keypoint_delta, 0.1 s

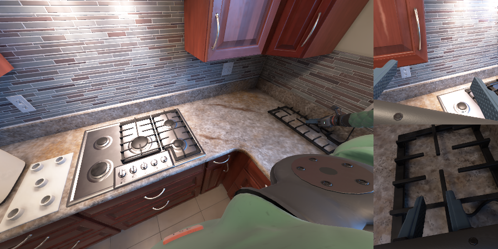R 915 623 688, -30 66 69, 92 0 40, 31. L -744 122 101, -6 7 100, 97 26 4, 110. Base. Head -27 44. Camera 702, 0 69 72, 100 0 0

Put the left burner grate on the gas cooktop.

R515508478505500503506500500 L500500500500499499500499499 B500500500
